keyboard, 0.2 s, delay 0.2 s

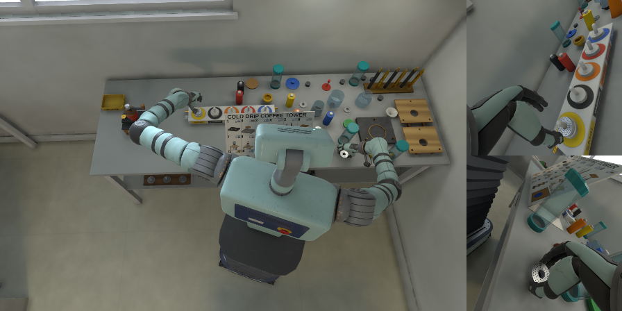R 557 1407 613, 0 100 1, -85 0 53, 35, tips 13 17 104, 18 64 105, 4 64 105. L -197 1278 832, 0 100 0, -44 0 -90, 51, tips 13 -8 105, 18 -71 106, 4 -71 105. Base. Camera 1419, -1 92 40, 100 1 0

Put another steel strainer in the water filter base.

R> d1 r16 s1 x16 thumb 0 -1 0 index -1 2 1
